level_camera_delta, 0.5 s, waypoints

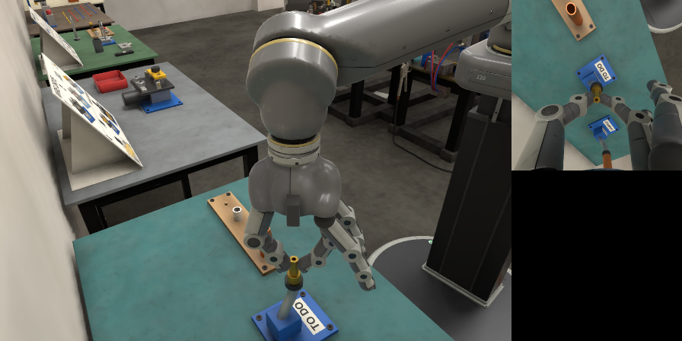R 32 400 369, 0 100 0, 100 0 -10, 7, tips 0 -16 175, 30 95 177, 0 14 177, -30 97 176. Camera 561, -3 55 83, 100 6 0

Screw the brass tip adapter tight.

R500499502500495500507t500496500i500500500m500504501r500500500
